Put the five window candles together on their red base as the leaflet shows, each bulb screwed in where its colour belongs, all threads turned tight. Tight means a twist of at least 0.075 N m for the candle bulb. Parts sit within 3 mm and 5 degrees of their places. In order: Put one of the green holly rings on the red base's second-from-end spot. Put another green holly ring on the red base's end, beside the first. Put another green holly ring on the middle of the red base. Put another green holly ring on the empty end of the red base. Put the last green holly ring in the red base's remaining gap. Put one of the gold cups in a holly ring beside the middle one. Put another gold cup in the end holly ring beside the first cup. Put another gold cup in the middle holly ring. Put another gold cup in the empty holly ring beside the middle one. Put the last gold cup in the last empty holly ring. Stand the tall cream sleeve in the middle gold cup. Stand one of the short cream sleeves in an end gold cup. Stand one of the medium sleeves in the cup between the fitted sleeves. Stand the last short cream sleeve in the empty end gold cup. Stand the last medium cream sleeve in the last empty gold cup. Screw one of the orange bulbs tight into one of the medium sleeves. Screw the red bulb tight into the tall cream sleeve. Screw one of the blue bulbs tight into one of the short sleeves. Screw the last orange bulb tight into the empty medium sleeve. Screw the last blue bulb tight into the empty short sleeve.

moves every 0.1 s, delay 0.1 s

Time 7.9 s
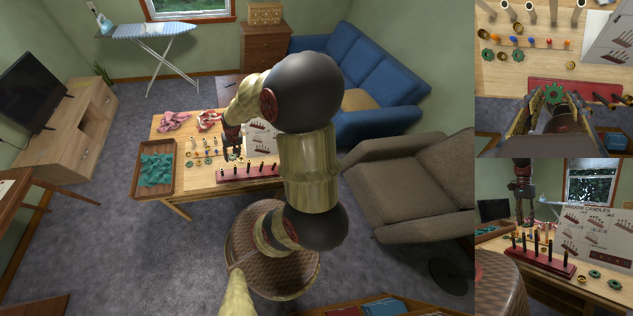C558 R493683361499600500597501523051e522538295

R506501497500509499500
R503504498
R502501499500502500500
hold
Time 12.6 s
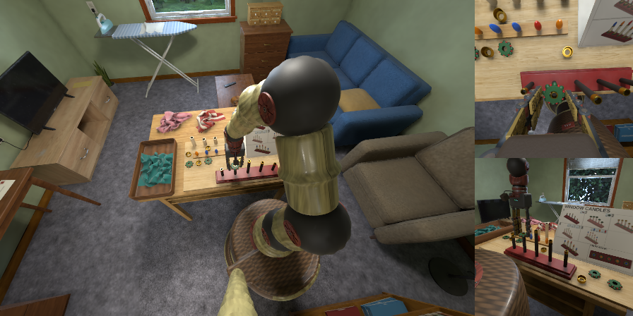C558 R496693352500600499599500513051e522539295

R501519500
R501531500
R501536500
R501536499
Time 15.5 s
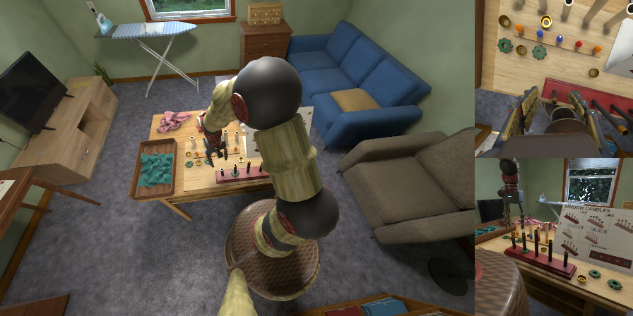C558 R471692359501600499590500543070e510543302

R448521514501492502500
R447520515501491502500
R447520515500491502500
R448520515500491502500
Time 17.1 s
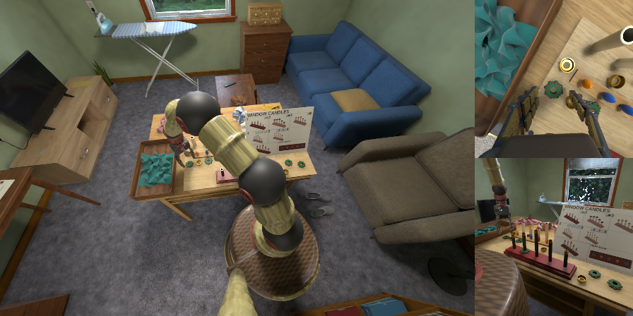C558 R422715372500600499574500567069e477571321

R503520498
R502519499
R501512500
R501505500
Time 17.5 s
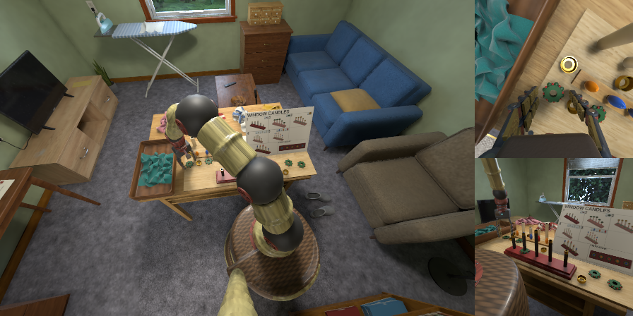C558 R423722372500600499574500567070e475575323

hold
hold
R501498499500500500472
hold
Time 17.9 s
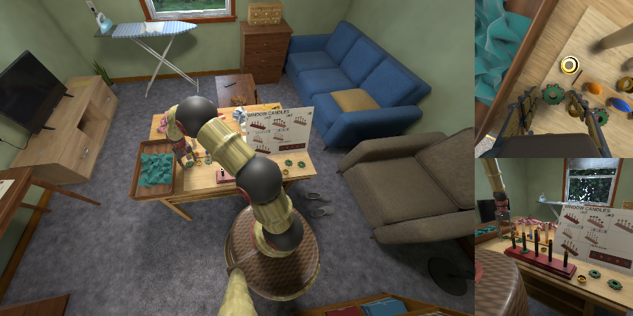C558 R423724372500600499574500567070e475576323

hold
hold
hold
hold
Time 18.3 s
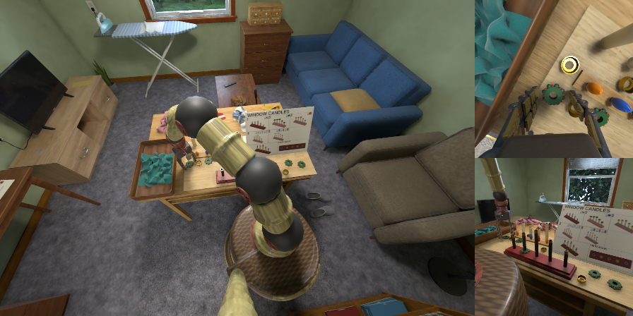C558 R423724372500600499574500567065e475576323

hold
hold
hold
hold
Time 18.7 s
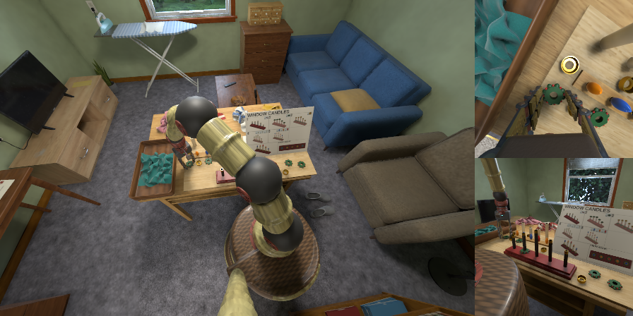C558 R423724372500600499574500567051e475576323

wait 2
R503486499
R506474498500501500500
R515468496500505501500
R528471492500508500500
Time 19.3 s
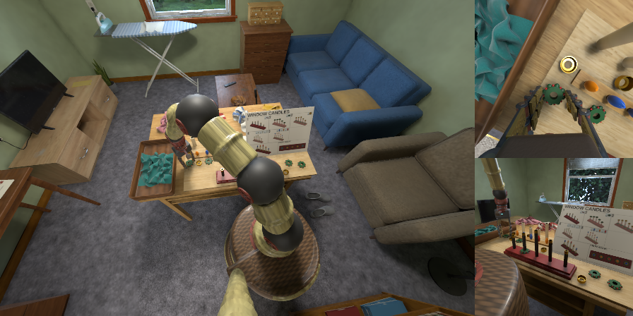C558 R424719371500600500574500567051e477573321

R540473489500512500500
R548472487499514499500
R552473486499516499500
R553472486499516499500
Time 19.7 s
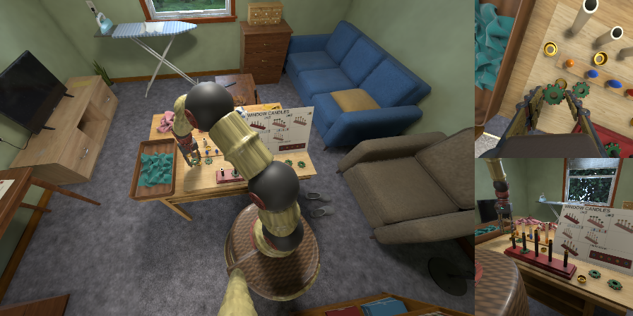C558 R437708368499600500584501555051e487561316

R553472485499516499500
R552472485499515499500
R551473486500515499500
R549474487500515499500
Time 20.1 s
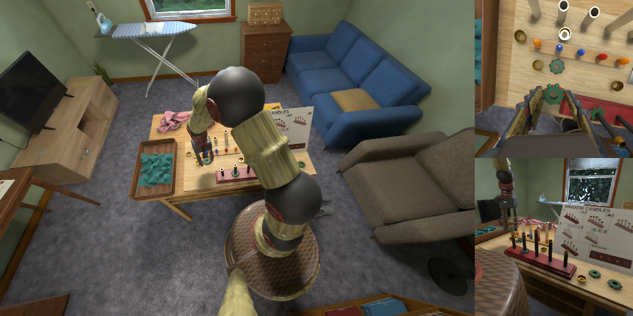C558 R458697362499600500594501535051e502549308

R541479489499512499500
R531485492499510499500
R520496495499508498500
R511503498500506499500
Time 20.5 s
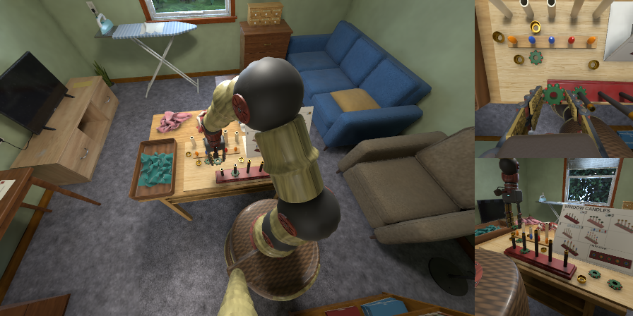C558 R473689358499600500598502518051e513542300

R505505499500503499500
hold
hold
hold
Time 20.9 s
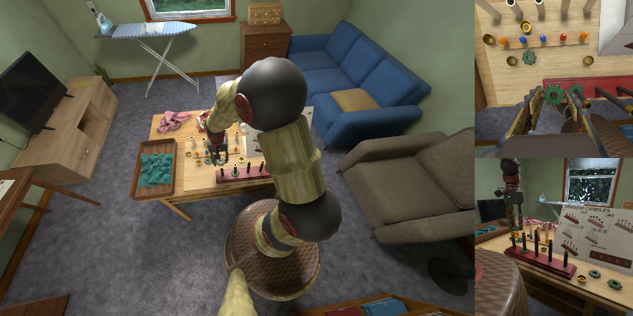C558 R477691357500600499599500512051e514542300

hold
hold
hold
hold
R503501490
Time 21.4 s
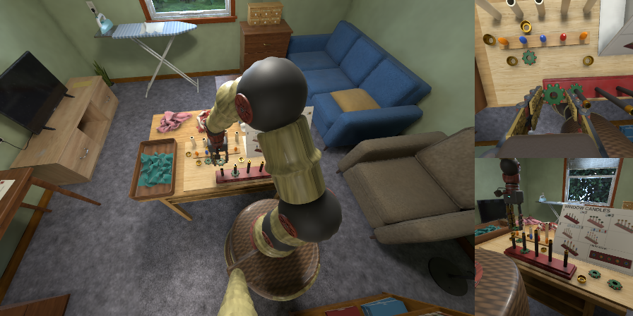C558 R476691357500600500599500513051e514542300

R504504482
R504506479
R504506483
R502507491
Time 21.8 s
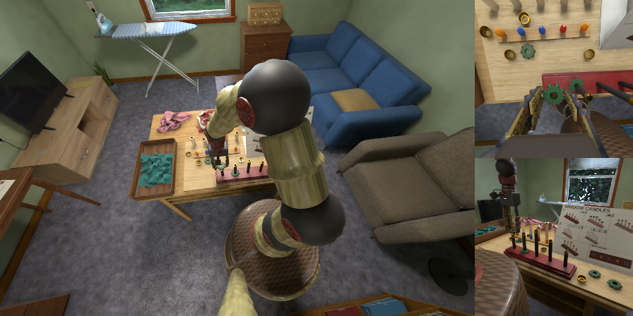C558 R477693352500600500599500513051e514541298

R502509496
R501509500
R501508500
hold
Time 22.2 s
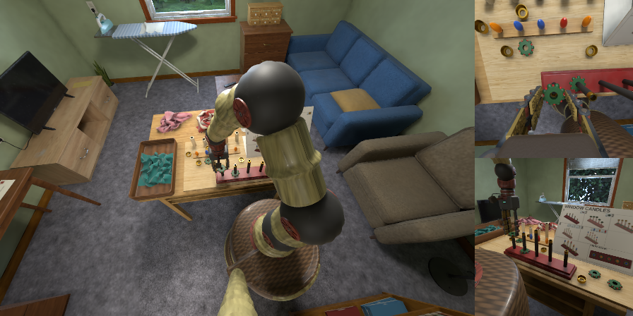C558 R478697350500600499599500513051e513543299

R502500499
hold
hold
hold
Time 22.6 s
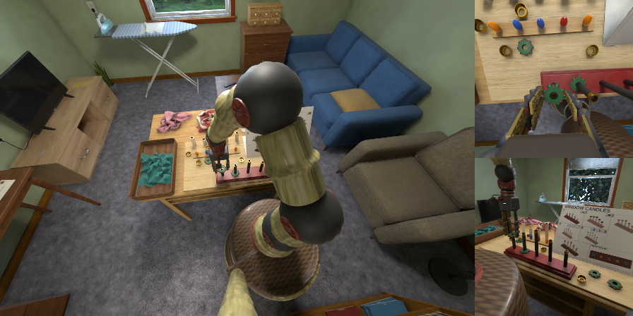C558 R478698350500600500599500513051e512543300

R501510500
R501523500
R501535499
R501537500
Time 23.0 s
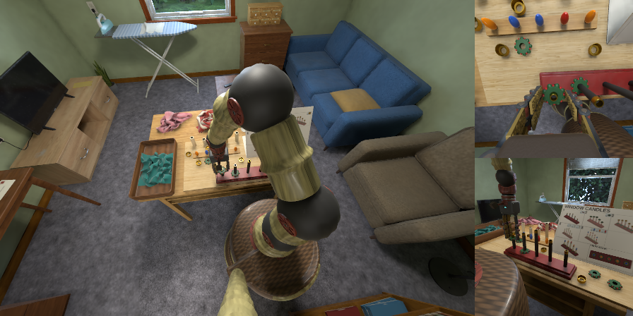C558 R478704350500600499599500512051e510546303

R501531500
R501522499500500501511
R501510499
hold
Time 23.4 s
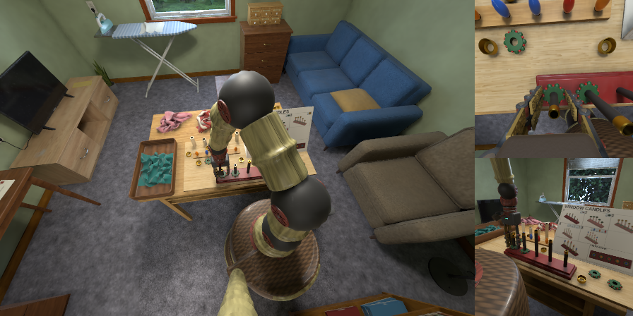C558 R478716350500600499599500512051e505553310

hold
hold
hold
hold
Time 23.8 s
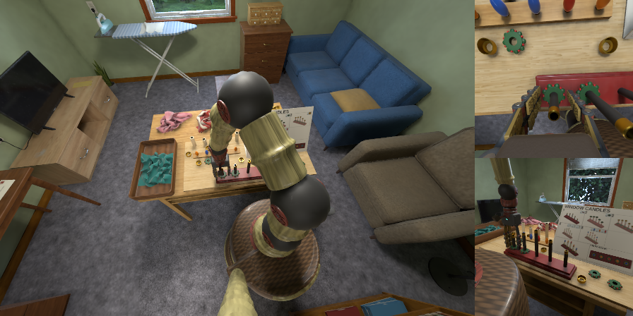C558 R478716350500600499599500512062e505554311

hold
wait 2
R501488500
R499479502500500500503
R493478509501499500500
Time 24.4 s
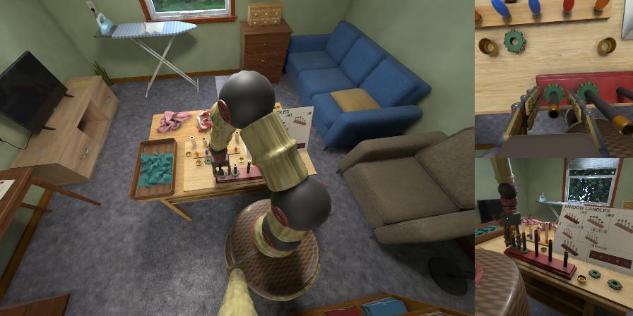C558 R478714350500600499599500512062e505553310

R486486517500498500500
R476495528500497500500
R469501537500496500500
R465504542500496500500
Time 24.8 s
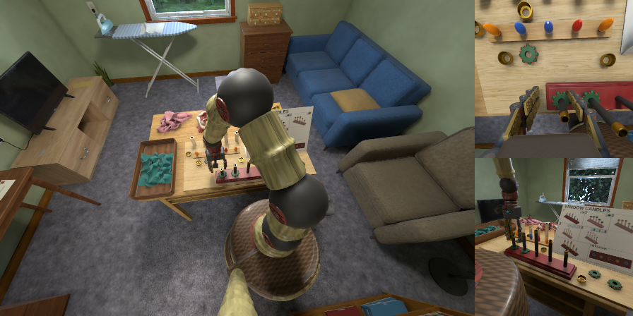C558 R470710359500600499599500516065e504552311

R465503541500496500500
R470502535501496501500
R477502528501497501500
R486506518501497501500
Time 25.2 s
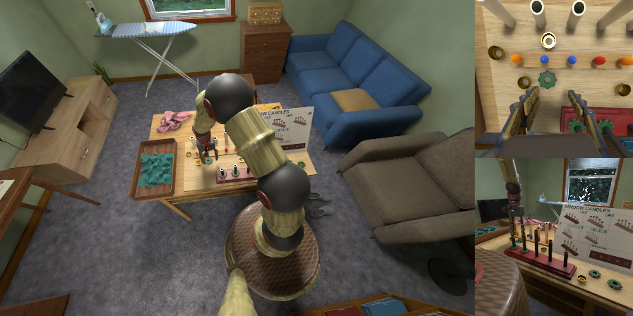C558 R457712373501600499598500521065e497560320

R493509509
R498508502
hold
hold
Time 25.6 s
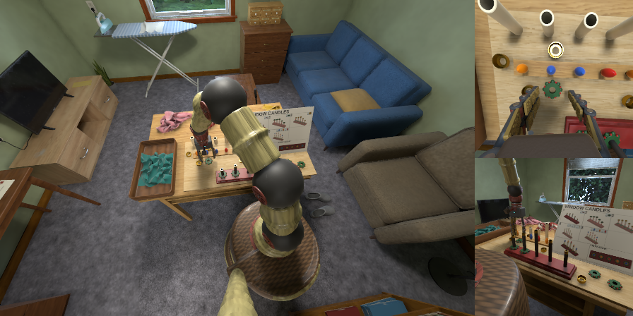C558 R453715377500600499597500523065e493564324

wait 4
R501498500
hold
hold
R502508500500498500500
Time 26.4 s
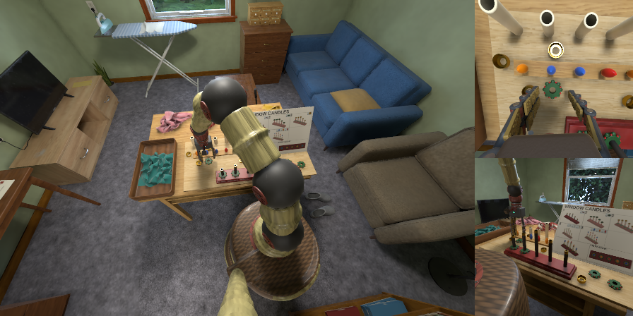C558 R453715378500600499597500523065e493564324

R502517500
R502521499500498500500
R500516500
R501508499
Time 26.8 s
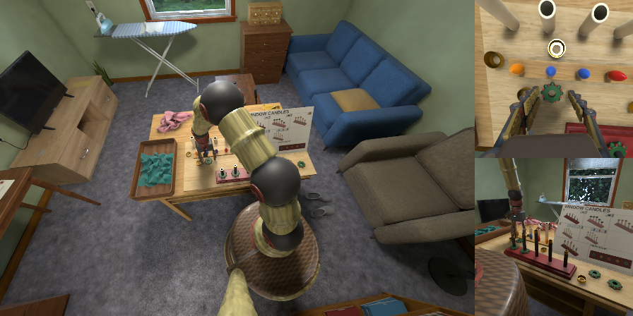C558 R454722377500600499597500526065e491568326

hold
hold
R501498500500500501476
hold
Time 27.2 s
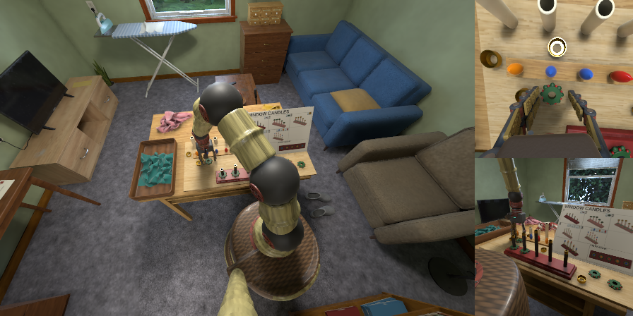C558 R454723377500600500597500526065e491569327

R501499500500500500500
hold
hold
hold
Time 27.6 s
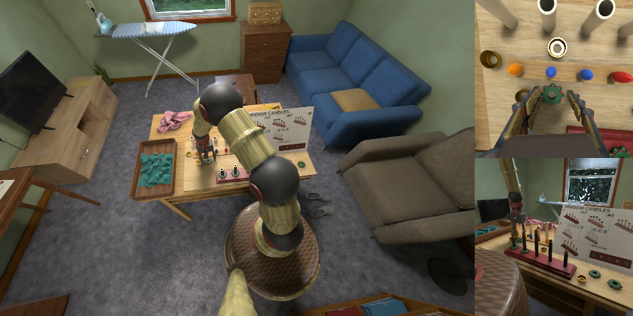C558 R453724378500600500597500526056e491569327

hold
hold
hold
hold
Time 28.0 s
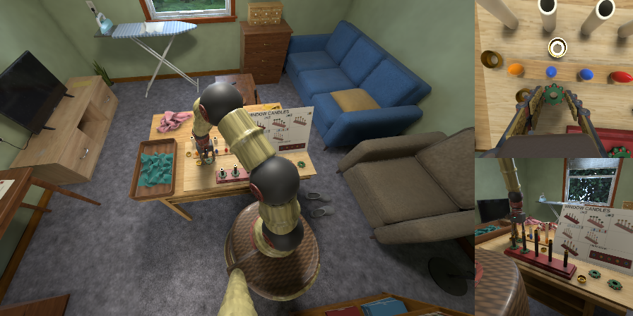C558 R453723378500600499597500526051e491569327

R502488499
R505477499
R512468497500501500500
R522469494
R533468492500502500500
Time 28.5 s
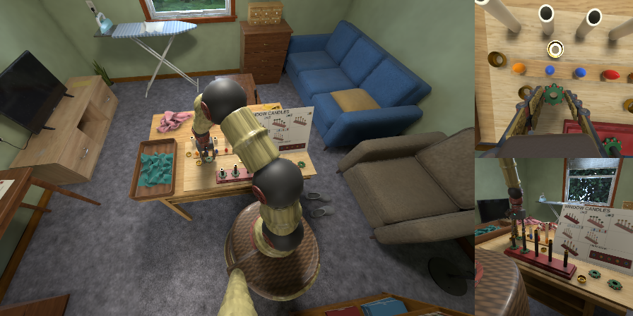C558 R456716377500600500597500525051e494564324

R541468490500502500500
R544468488499503500500
R545469488499503499500
R545469489499503499500
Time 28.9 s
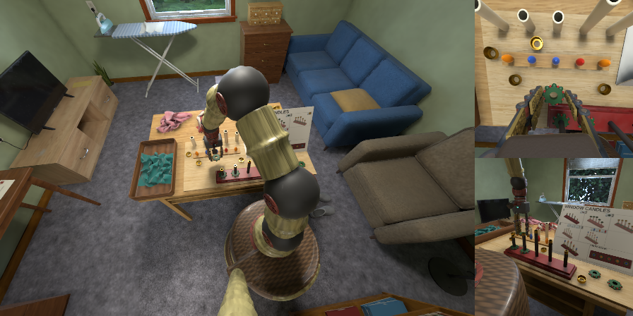C558 R470704373499600500597501523051e505553316

R545468489500502499500
R545467489500502499500
R545468488500503499500
R545468488499503499500
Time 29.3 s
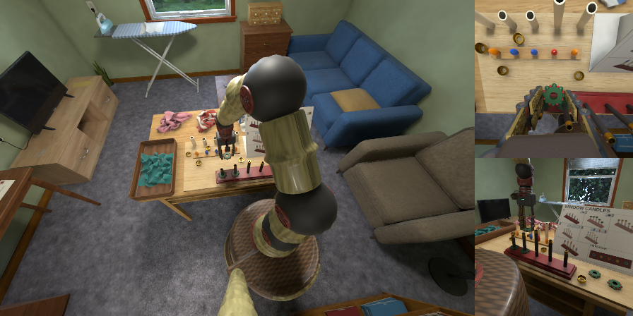C558 R487692369499600500598501519051e517544305

R545469489499503499500
R542470490
R538473490499502498500
R531478491499502498500
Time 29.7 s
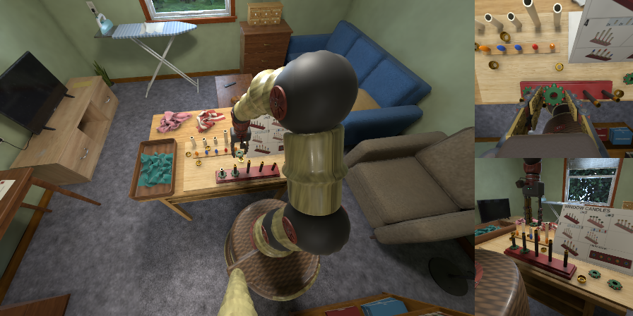C558 R504679365498600500599502516051e527537293

R524485494500502499500
R515495497
R508503498500501499500
R503505499
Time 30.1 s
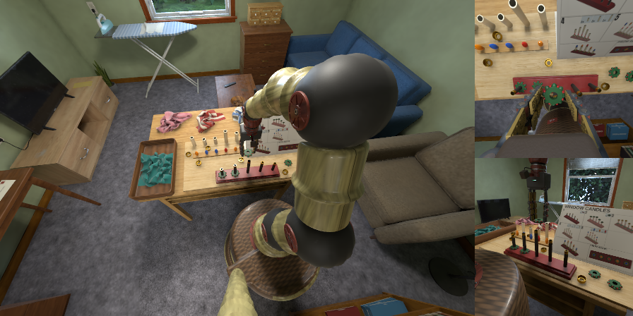C558 R514674363499600500599501513051e531534287

hold
R501498499
hold
hold
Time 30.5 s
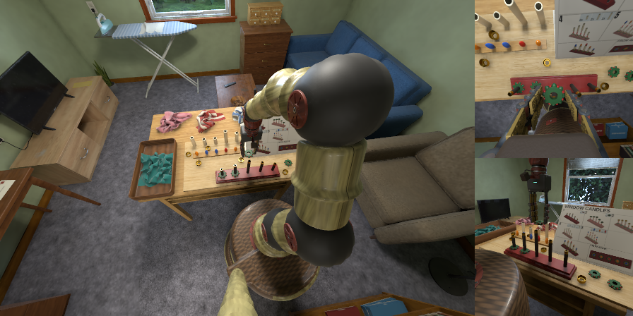C558 R515675362500600500599500513051e531535287

hold
hold
hold
hold
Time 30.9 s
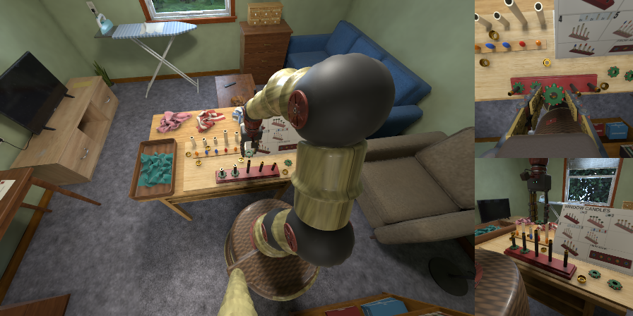C558 R515675363500600500599500513051e531535287

R502502491
R503506483
R503508480
R502507484
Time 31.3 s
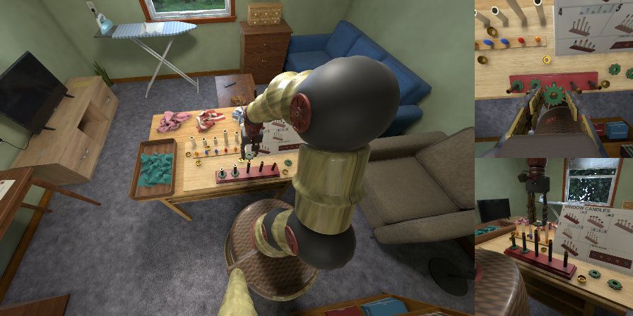C558 R515677358500600500599500513051e531535285

R502507490499500500500
R501508496
R501509499
R500508500
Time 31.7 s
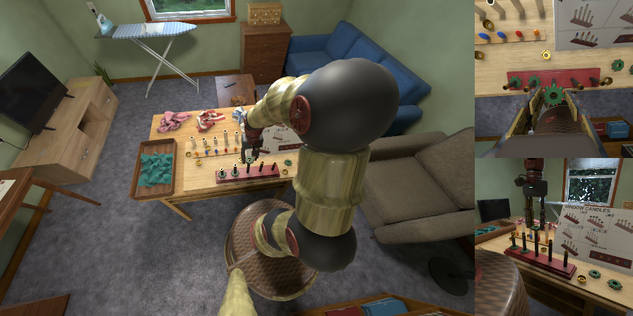C558 R516681355500600499599500513051e531535285

R501504499
hold
hold
hold
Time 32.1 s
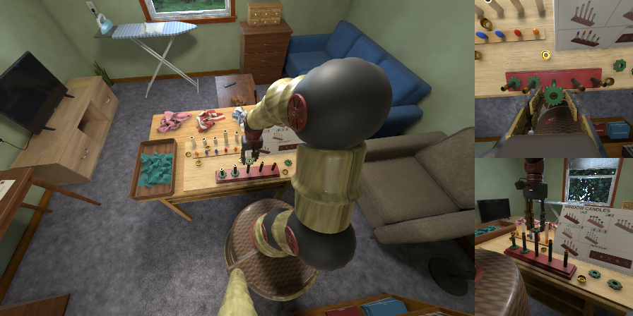C558 R516682355500600499599500513051e531536287

hold
R500509500
R500520500
R501532499
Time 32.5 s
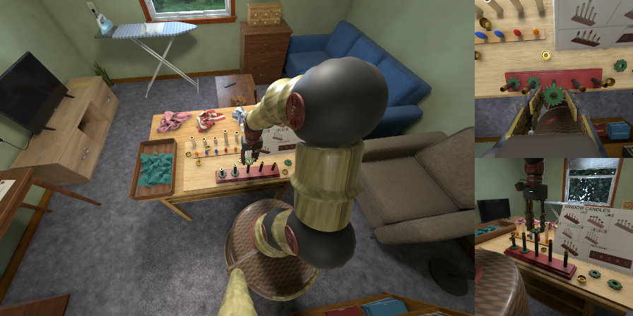C558 R516685356500600499599500513051e531536288

R501537500
R501542499
R501543499
R501539499
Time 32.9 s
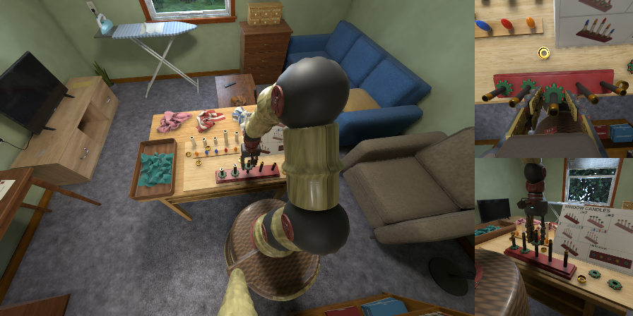C558 R516701355500600498599500513051e528542300

R501534499
R501525499
R501518499501500501511
R500508500
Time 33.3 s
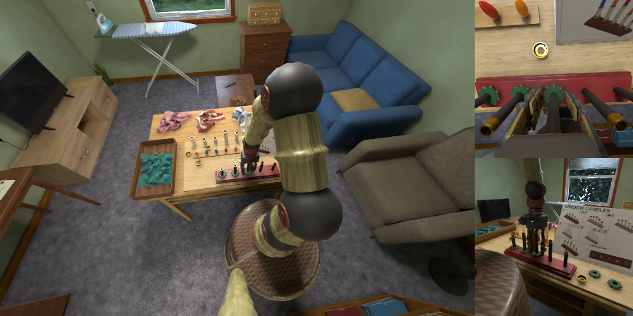C558 R516715355500600499599500513051e526550312

R501502499
hold
hold
hold
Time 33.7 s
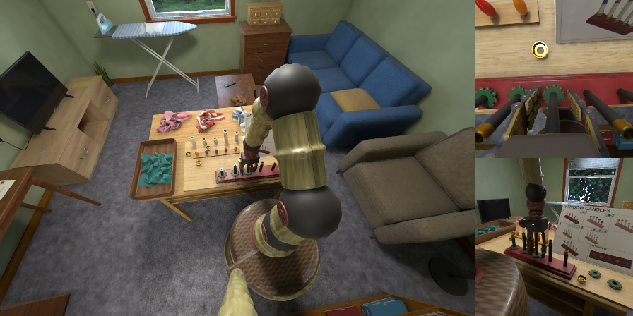C558 R516716355499600499599501513062e526551314

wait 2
R500487499
R500474499
R500458500
R501450499
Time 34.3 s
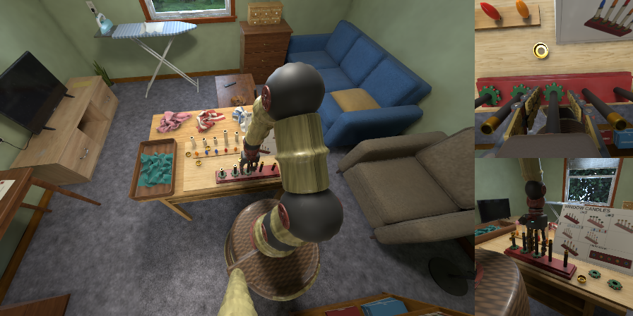C558 R516712355499600499599501513062e526548309

R501445500
R502446500499500499507
R507452502
R515460504
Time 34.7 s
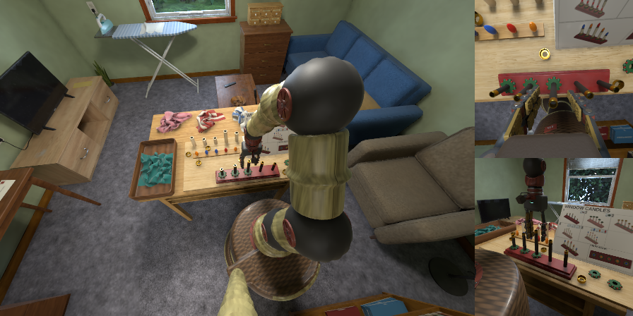C558 R516691355499600500599501513062e530538293

R528471508
R539478511
R548483514
R552484515
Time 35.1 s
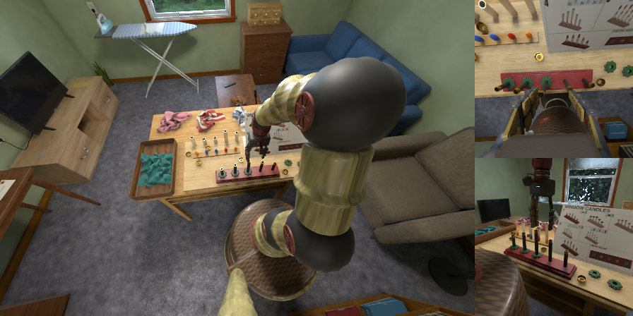C558 R525678358499600499599501513069e534535286

R552489514
R550494513
R545507513
R541519512
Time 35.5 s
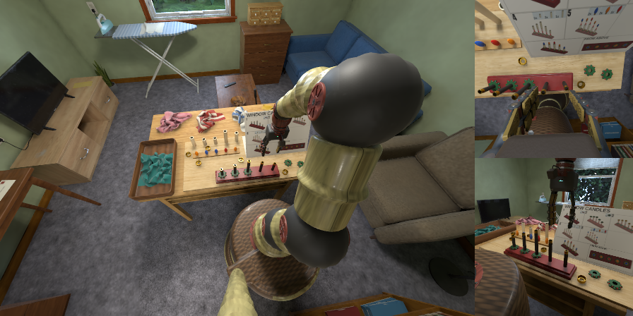C558 R545674364498600499599502513069e538535288

R538533510
R537538510
R536542509
R536542509
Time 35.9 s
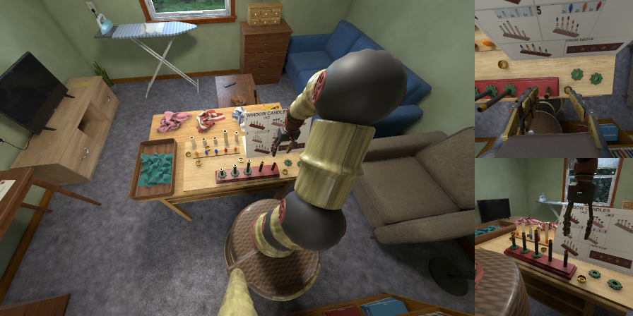C558 R560685369499600498599502513069e545540300

R536542509
R535541509
R532537508
R527533506
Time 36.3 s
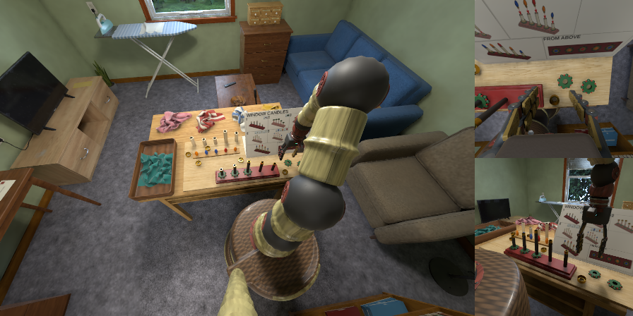C558 R575702373499600498599502513069e554549315

R518526504
R508520501
R503511499
R500504498
